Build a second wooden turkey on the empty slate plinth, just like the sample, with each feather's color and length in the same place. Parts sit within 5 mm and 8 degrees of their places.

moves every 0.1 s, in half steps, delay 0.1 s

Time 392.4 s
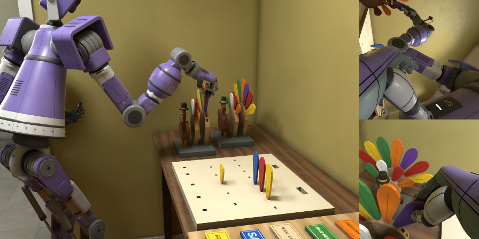C515 R527576638505594534598490514003t514537624i524554625m506554625r490543556e452588607 L377584637503431428400495501096t515512623i521394624m504394625r487393622e294586636

Rt500498500i500502500m500502500
Rt500498500i500503500m500503500
Rt500495500i500507500m500507500r500499501
Rt500495500i500507500m500507500r500499505
Rr500499505
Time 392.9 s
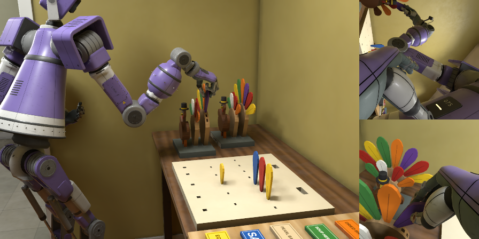C515 R527576638505594534598490514013t514532624i524560625m506560625r490542557e452588607 L377584637503430428400495501096t515512623i521394624m504394625r487393622e294586636

R500498500r500499505
R502480498t501500500r500499505
R503460491t501500500r500499504
R508450471496500499500r500499503
R516450447492500499500
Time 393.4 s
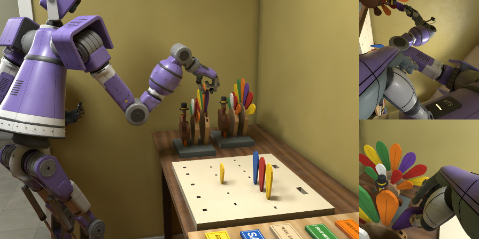C515 R528571636505594534598490514018t515530624i524563625m506563625r490541565e454586607 L377584637503430428400495501096t515512623i521394624m504394625r487393622e294586636

R525476423486500498500
R533508406481500497500
R535526396479500495500
R535528396479500495500
R534528400479502495500
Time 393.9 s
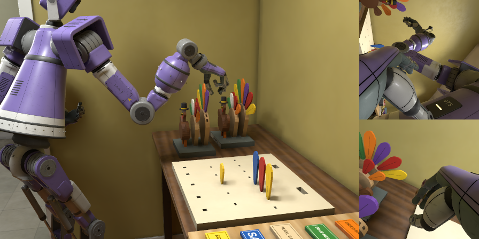C515 R535570613508598519598489516018t515530624i524563625m506563625r490540566e462583595 L377584637503431428400495501096t515512623i521394624m504394625r487393622e294586636

R534528400479502495500
R535528396479500495500
R535528396477500495500
R535528398477502495500e497492456
R536528400479502495500
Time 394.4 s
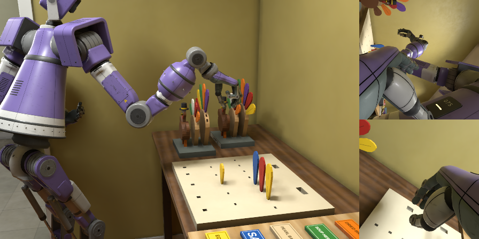C515 R544577585512599500598489518018t515530624i524563625m506563625r490540566e462582580 L377584636503431428400495501096t515512623i521394624m504394625r487393622e294586636

R535528398479500495500
R533528398479500495500
R535528396479500495500
R535530398477502495500
R533530398477502495500
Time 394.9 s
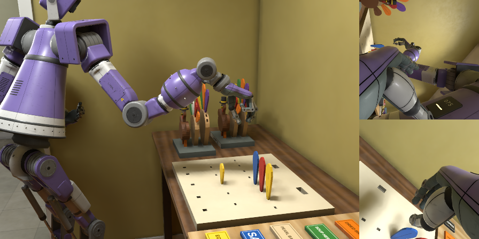C515 R554585557515597482597489519018t515530624i524563625m506563625r490540566e461579568 L377584637503431428400495501096t515512623i521394624m504394625r487393622e294586636

R534528400479500495500
R532530404479500495500
R530534415481500497500
R521540440487502496500
R511538468493500497500
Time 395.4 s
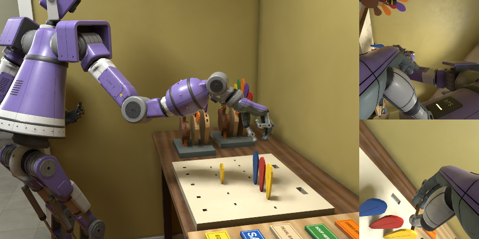C515 R562593531518592464597489521018t515530624i524563625m506563625r490540566e463573559 L377584637503431428400495501096t515512623i521394624m504394625r487393622e294586636

R502528490
hold
hold
hold
hold
R500516500
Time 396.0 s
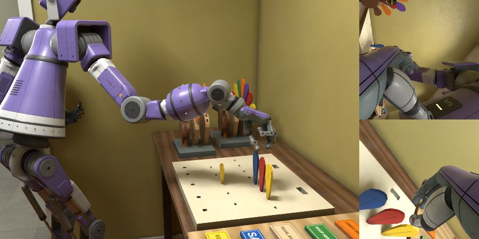C515 R563597529519591463597489521018t515530624i524563625m506563625r490540566e462573558 L377584637503430428400495501096t515512623i521394624m504394625r487393622e294586636

R500532500498502500500
R500544500
R502542502t500502500i500498500m500498500
R500542502t500504500i500495500m500495500
R500534500t500504500
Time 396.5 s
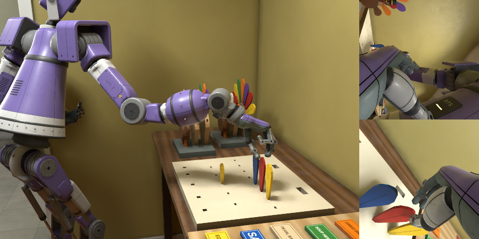C515 R563605529518591462597489521018t515530624i524563625m506563625r490540566e461574559 L377584637503431428400495501096t515512623i521394624m504394625r487393622e294586636

R500520500t500504500i500495500m500495500
R500506500t500504500i500495500m500495500
Rt500504500i500495500m500495500
Rt500504500i500495500m500495500
Rt499500500m501500500
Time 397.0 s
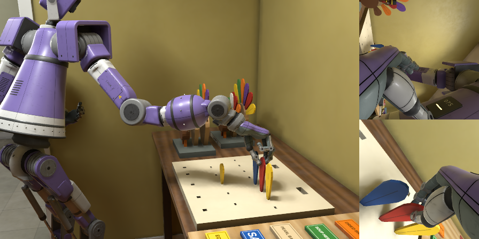C515 R563610529518591462597489521004t515536624i524555626m506555625r490540566e461575560 L377584637503430428400495501096t515512623i521394624m504394625r487393622e294586636

Rt500505498i499498499m500498499
R500498500t501511496i498497498m500496497r500500497
R500482500t502514495i498496498m499494497
R502460500r500500497
R510442502i499494498r500500497e516486500
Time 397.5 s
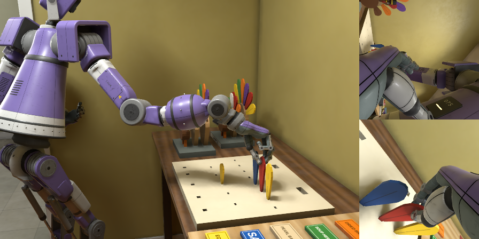C515 R563609529518591462597489521002t515537624i524554625m506554625r490540564e461575560 L377584637503430428400495501096t515512623i521394624m504394625r487393622e294586636

R520432511i499493497m500494497e527478504
R532430536502500500500r500500497
R536436565506500501500
R523454590512500502500r500501497
R507468602516500502500
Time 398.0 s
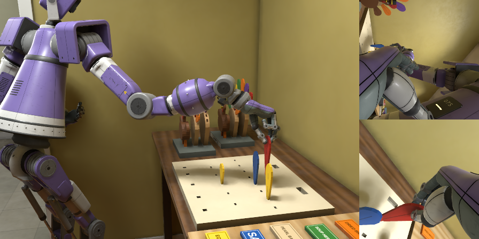C515 R569592536518591464597489520001t515538624i524554625m506554625r490540559e468569562 L377584636503431428400495501096t515512623i521394624m504394625r487393622e294586636

R491482604517498504500
R483488604519498503500i498494498r500501498
R475490605521500503500
R469488602523500505500
R460484597523500505500
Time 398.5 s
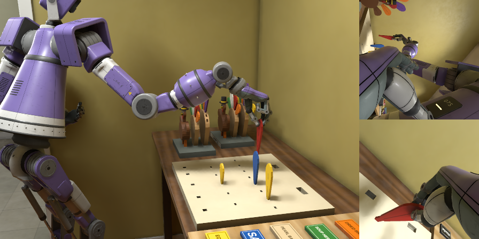C515 R567587564516596479597488519001t515538624i524554625m506554625r490542556e469573571 L377584637503430428400495501096t515512623i521394624m504394625r487393622e294586636

R453480594525500504500
R445476591527500504500
R442474587527498506500
R440474584527498506500e483522551
R437472582527500506500
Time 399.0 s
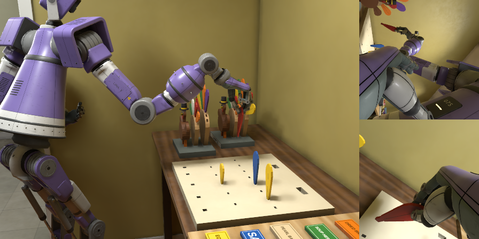C515 R554581590513599501598487516001t515538624i523554625m506554625r490542556e465580582 L377584637503430428400495501096t515512623i521394624m504394625r487393622e294586636

R435472578527500506500
R433470577527500506500
R432470573527500506500
R439476564523498505500
R458500547517498504500
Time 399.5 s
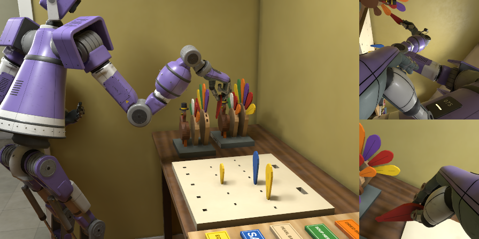C515 R537573611509596525598488513001t515538624i523554625m506554625r490542556e459585596 L377584637503430428400495501096t515512623i521394624m504394625r487393622e294586636

R480522527
R494522511
hold
hold
hold
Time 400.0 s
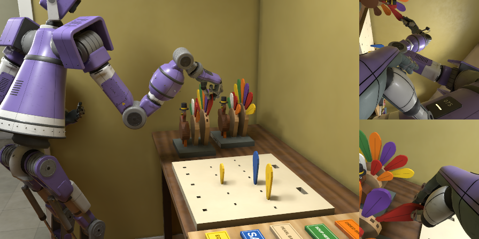C515 R531575619507594532598488513001t515538624i523554625m506554625r490542556e454588600 L377584637503431428400495501096t515512623i521394624m504394625r487393622e294586636

R500504502502498500500
R499508504504496499500
R499510506502496500500
R499510508502496500500
R499508508
R499508508
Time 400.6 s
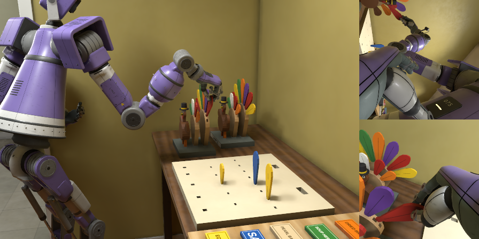C515 R530577620506594534598488516001t515538624i523554625m506554625r490542556e453588600 L377584637503431428400495501096t515512623i521394624m504394625r487393622e294586636

R499506506
hold
hold
hold
R499506506
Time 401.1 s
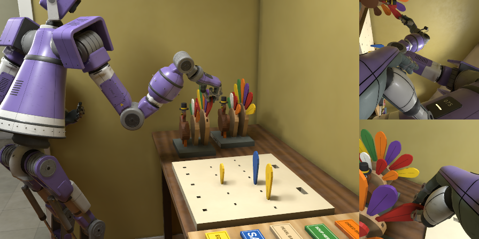C515 R530578621506594534598488516001t515538624i523554625m506554625r490542556e452589601 L377584637503431428400495501096t515512623i521394624m504394625r487393622e294586636

R498512512
R496516515
R498514512t500508498i500496499m499495498r500501500
Rt500503499i500498499m500498499
Rt500499500i500501500m500501500r500499500
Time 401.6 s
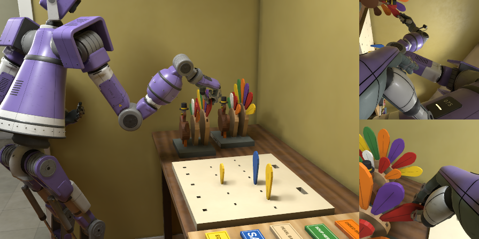C515 R530581624506594534598488516002t515537624i524554626m506554625r490543556e449590602 L377584637503430428400495501096t515512623i521394624m504394625r487393622e294586636

Rt500499500i499502500m500502500r500499500
Rt500499500i499502500m500502500
Rt500498500i500502500m500502500
Rt500494500i500507500m500507500r500500502
Rm500507500r500499505
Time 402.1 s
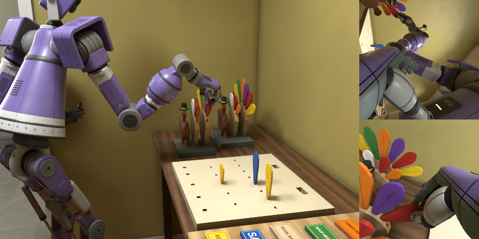C515 R530581624506594534598488516007t515535624i523557625m506557625r490542556e449590602 L377584637503430428400495501096t515512623i521394624m504394625r487393622e294586636

Rr500499506
Rr500499506
R500490498r500499505
R501470496
R505452481496500499500r500500502
